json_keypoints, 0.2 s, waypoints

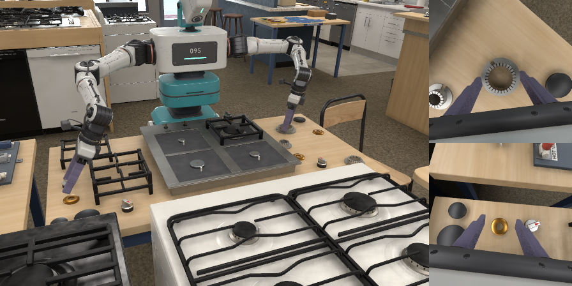R 566 -563 870, -2 -50 -86, -100 4 0, 71. L 280 414 829, -12 -13 -98, -74 67 0, 90. Base. Camera 1678 -459 1529, -84 30 -45, 33 94 2
{"right": {"points": [568.2, -503.0, 973.4, 611.7, -564.9, 869.7, 520.8, -561.5, 869.4]}, "left": {"points": [294.8, 429.7, 946.6, 239.4, 451.0, 828.8, 321.0, 377.6, 828.3]}, "base": [0.0, 0.0, 0.000]}

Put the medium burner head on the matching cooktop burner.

{"left": {"points": [294.9, 430.0, 939.3, 240.0, 451.4, 821.2, 321.5, 377.9, 821.0]}, "base": [-0.1, 0.0, 0.000]}
